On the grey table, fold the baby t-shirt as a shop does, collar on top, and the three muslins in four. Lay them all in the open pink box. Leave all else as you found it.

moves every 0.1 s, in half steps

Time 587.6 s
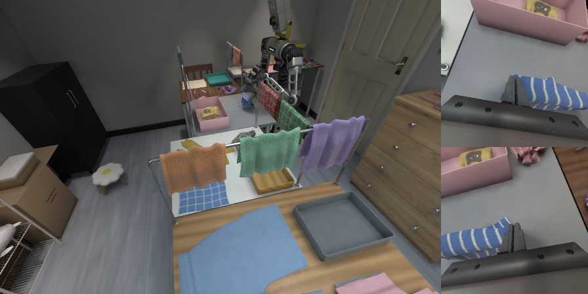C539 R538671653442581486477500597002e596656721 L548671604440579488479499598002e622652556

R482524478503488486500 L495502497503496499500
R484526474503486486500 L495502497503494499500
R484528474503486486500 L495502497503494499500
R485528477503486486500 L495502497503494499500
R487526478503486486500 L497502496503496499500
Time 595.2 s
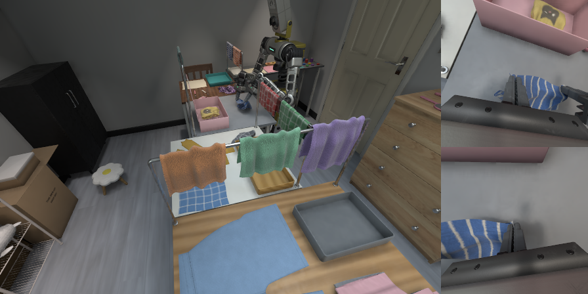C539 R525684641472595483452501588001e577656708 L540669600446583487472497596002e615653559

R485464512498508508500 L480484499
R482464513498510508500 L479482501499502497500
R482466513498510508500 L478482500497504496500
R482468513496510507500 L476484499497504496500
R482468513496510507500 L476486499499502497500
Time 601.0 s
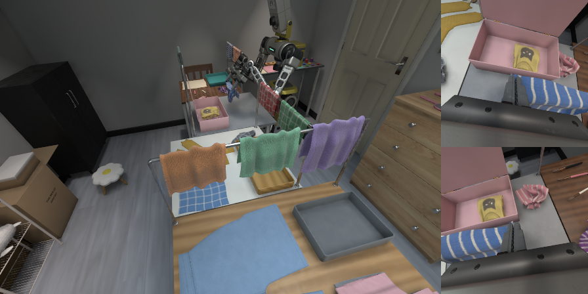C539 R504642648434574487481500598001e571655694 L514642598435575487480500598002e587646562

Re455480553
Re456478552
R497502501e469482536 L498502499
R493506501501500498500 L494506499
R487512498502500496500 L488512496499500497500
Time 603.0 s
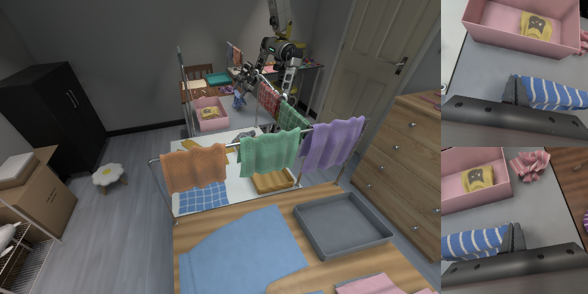C539 R521664652443581489480500598001e579656713 L532663602443582489480499598002e604652560

R541520507e529502523 L541518507e528502489
R541518507 L541518507
R540518509 L541518507
R542518510501502503500 L541518507499500502500
R540516509500500504500 L539518506498500504500
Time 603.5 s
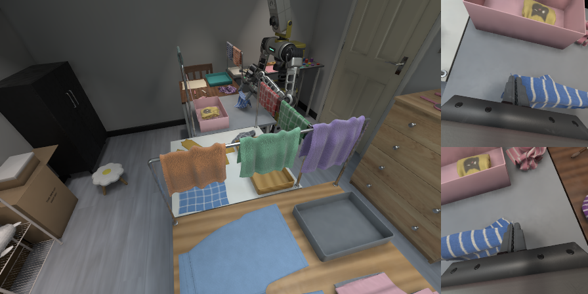C539 R533669654442581489481500598001e588656719 L543668605443581489481500598002e614653558

R537516507500500504500 L538516506497500505500
R530514506500500504500 L533512506
R526512506498500504500 L527510505498500504500
R518508505e511492519 L516508504
R510504503e495494513 L511506501
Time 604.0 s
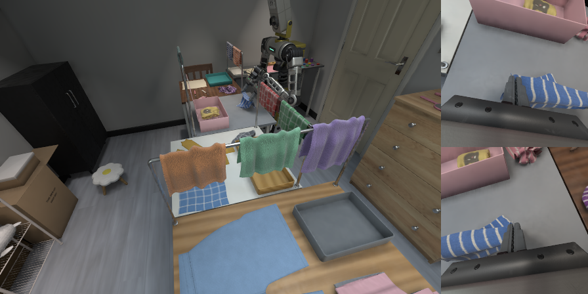C539 R540671655440579488480500598001e595655725 L550671606440579488481500598002e622652557

R504502502502500501500e492498507 L506504501500500500500
Re496500504
hold
R500500500
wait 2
R496494500 L495494497
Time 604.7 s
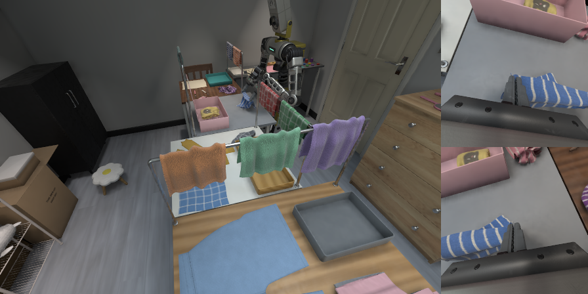C539 R540672655439579488480500598001e594654726 L551671606440579488481500598002e622652556

R490486497 L491486495
R483474494499500502500 L483474494499500502500
R477462493500500504500 L476462490
R471458492 L470458489499500502500
R466458492501502503500 L467458490498500504500
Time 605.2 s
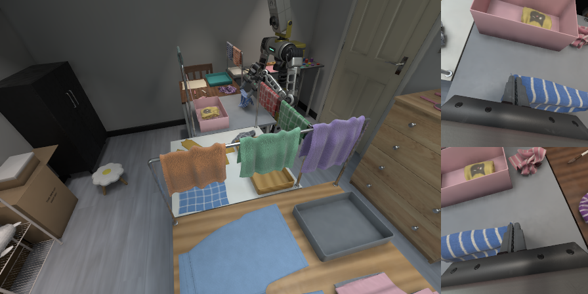C539 R534663653438577488480500598001e589656721 L544663604438578488481500598002e616652558

R464458491500500504500 L465460489e455498504
R462460490 L463460488500500504500
R461464489498500504500 L462462487500500504500
R461464489 L461466489498500504500
R458466490500502504500e455492473 L457466487498498504500
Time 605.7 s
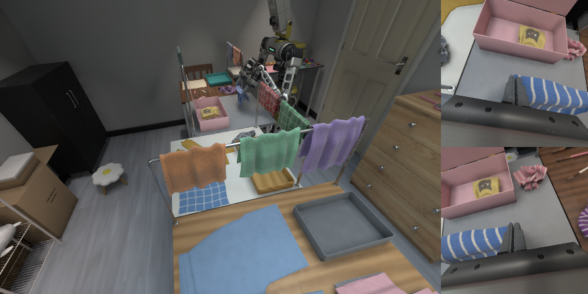C539 R524652650435575487480500598001e579656711 L534652601436575487481500598002e605652559

R456468489500500504500 L455468486498498504500
R456470489500500504500 L456472489500500504500
R460474491 L461474489
R470482494501500503500 L471480492498500504500
R482490495 L480490495
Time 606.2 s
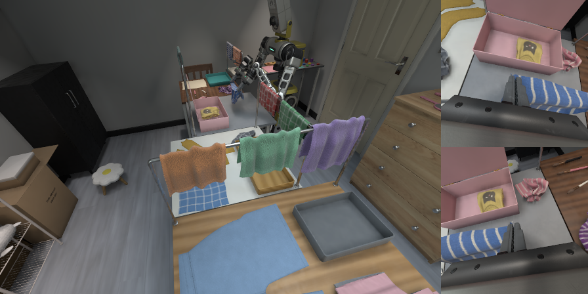C539 R514645647433573487480499598001e569654705 L524645598434573487480500598002e595649560

R492494498499500502500
L498498499
hold
hold
hold
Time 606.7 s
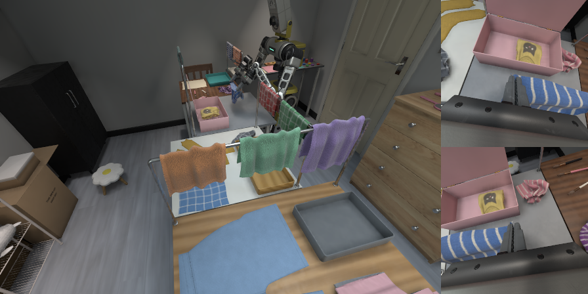C539 R513645647433573487480500598001e568654705 L523645598433573487480500598002e595649560

hold
Re520510483
Re540518464
Re547518456
Re544514457
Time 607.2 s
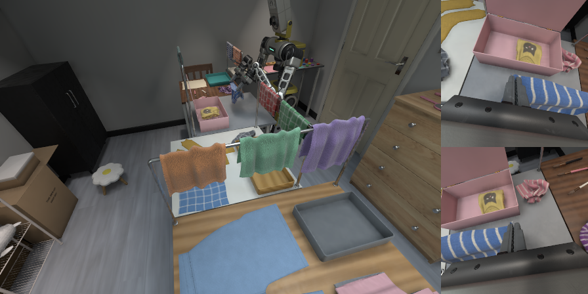C539 R513645647433573486480500598001e575656698 L523645598433573487480500598002e595649560

hold
hold
hold
hold
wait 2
Le509512518
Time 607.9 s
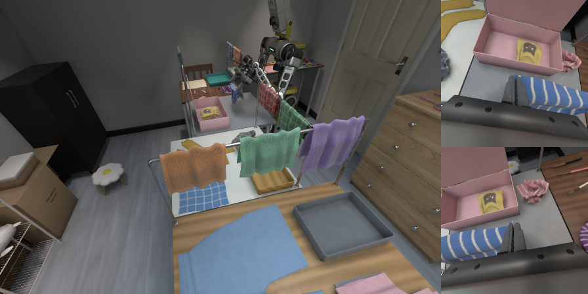C539 R513645647433573487480500598001e578657696 L523645598433573486480500598002e595649560

Le521526547
L500500500e528532564
Le528528568
Le527524570
Le525520571
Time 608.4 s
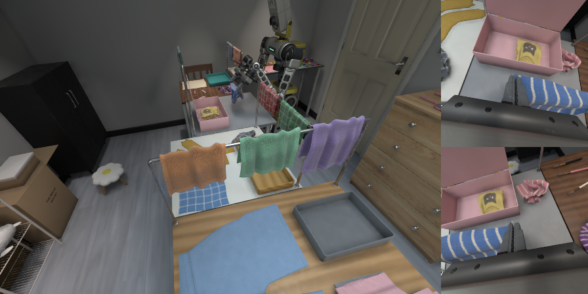C539 R513645647433573487480500598001e578657696 L523645598433573487480500598002e601656577

hold
Le505504516
hold
hold
hold
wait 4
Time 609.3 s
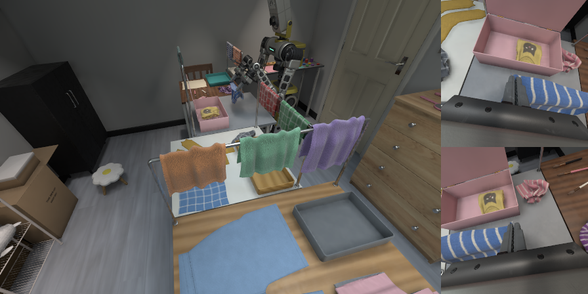C539 R513645647433573487480500598001e578657696 L523645598433573487480500598002e603658583

Re486496515
Re472492528
R497498501e475492523 L498498499
R496494500e487496503 L496492498499500502500
R490484502501500503500e492498489 L491484500
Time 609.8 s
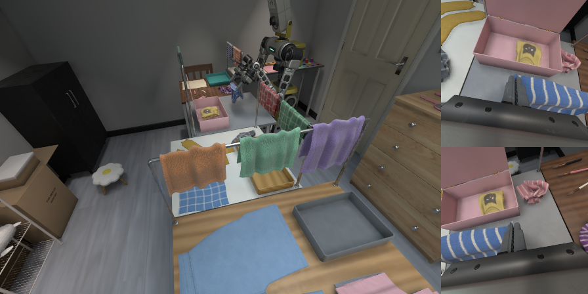C539 R512644647433573487480500598001e573656699 L522644598433573486480500598002e603657583

R481472502500500504500 L482472500500500504500
R473462500499500506500 L474462498499500506500
R467456499499500506500 L468456497497500505500
R462456499499500506500 L463456497496500507500
R460460500499500506500 L459460497499500506500
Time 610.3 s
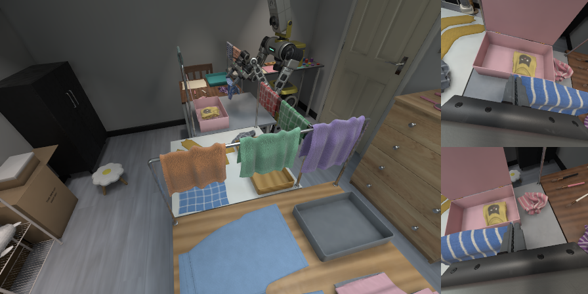C539 R504633647429569486480500598001e566653694 L514633598429569486480500598002e591654585

R459464497 L458464494499500506500
R455470495500502504500 L456470494
R455478495 L456478494
R454484494 L454484493
R452488494 L451486491
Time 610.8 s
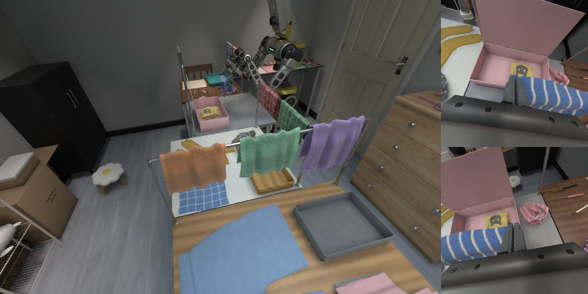C539 R491626645427567486481500598001e557647690 L501626596428567485480500598002e580648586

R448490492 L449488490
R446490491 L446490491
R444492492 L445492490
R445494493 L445494488
R450496493 L449498490
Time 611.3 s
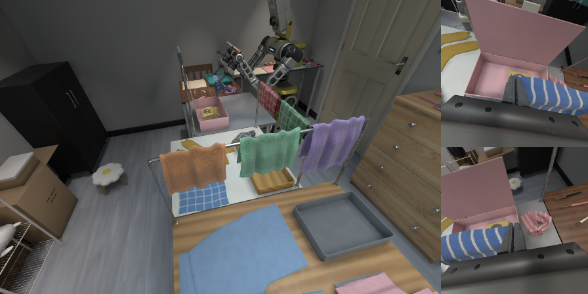C539 R477624643427567486481500598001e549641687 L487624593428567486480500598002e572642586

R457498492 L457498492
R471500494 L471498492
R484502496 L485502495
R494504499500500500500 L495506497
R499512502499500497500 L500512500499500497500
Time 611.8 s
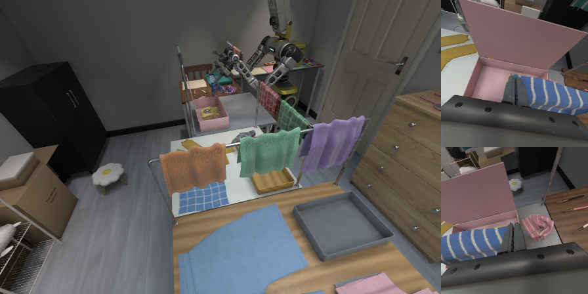C539 R471624641427567486481500598001e547638685 L481624592427567486480500598002e569639585

R505522503501500494500 L504522500501500494500
R507528504504500493500 L508528502501500494500
R512530504502500492500 L513530502502500492500
R520530505502500492500 L521530504502500492500
R530526506502500492500 L531526505501500494500
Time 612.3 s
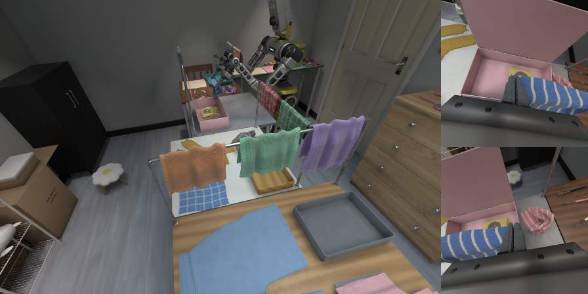C539 R475632642432572486480500598001e549641686 L485632593432572487481500598002e572642586

R543522508 L542522506501498494500
R553518511502500496500 L552518508
R556518513503500495500 L557516511500500496500
R557518511 L557518511500500496500
R555520512502502496500e529522519 L555522510500500496500
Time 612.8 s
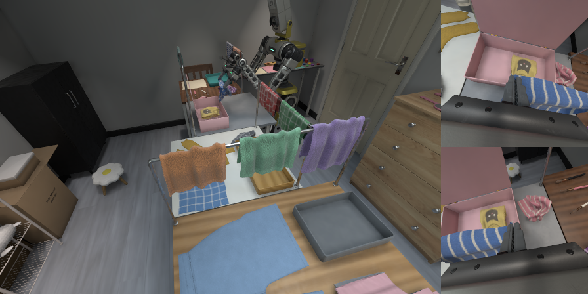C539 R489637645435575487480500598001e557647689 L499637596435575487480500598002e580648587

R553524511501502494500 L554524509500500496500
R549526509501500494500 L550526507500500496500
R548530511502500496500 L547528508500500496500
R546532510502500496500 L547530508501500494500e539518493
R546532510502500496500 L547532508
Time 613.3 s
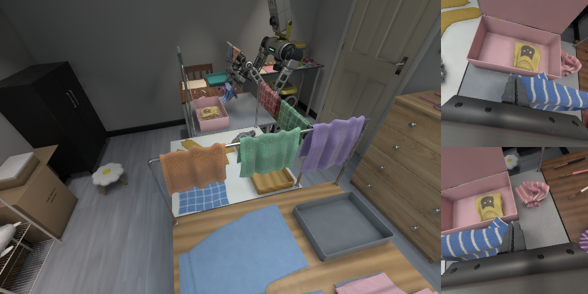C539 R503645648438578488480500598001e567653694 L513645598438578488480500598002e592654586

R545532509502500496500 L546532507500500496500
R545532509 L545532509
R545534509501500498500 L543534508499500497500
R543536508501500498500 L544536506499500497500
R542536510502500496500 L544536506
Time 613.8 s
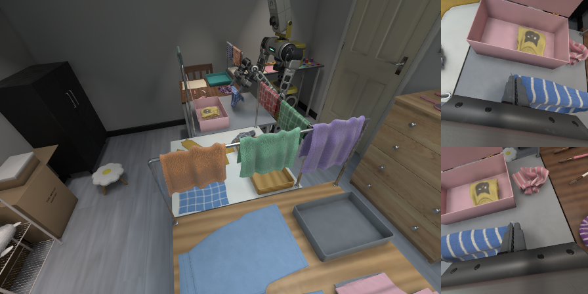C539 R516654650440579488480500598001e579658701 L526654601440579488480500598002e606658585

R542536510 L541538507
R540538509 L541538507501500498500
R540538509 L541538507
R543536508 L541536507
R543536508 L544536506e556496479
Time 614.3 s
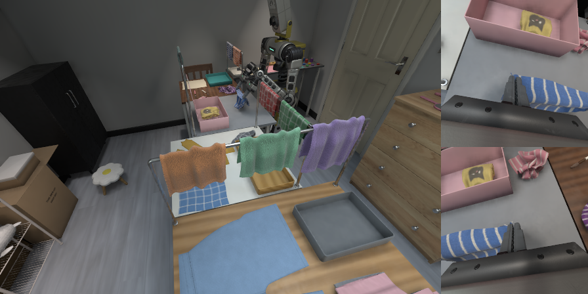C539 R527665653440579488480499598001e593659709 L537665603441580489480500598002e623660583

R540534509 L541534507e545492464
R534530508e533492537 L535530506499500502500e532490455
R530526506499500502500e516490539 L531526505e524488456
R524520505e507490535 L525520504e517490466
R518516505e500492527 L519516503e511492474
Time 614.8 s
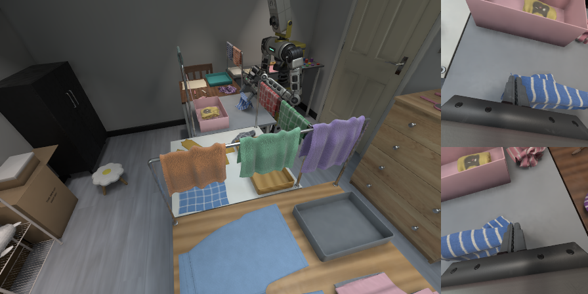C539 R536672654440579488480500598001e600657719 L546672605440579488480500598002e632657573

R512510504e495494520 L511510501499500502500e502494479
R505506503e491496513 L504506500e497496483
L501502498
hold
hold
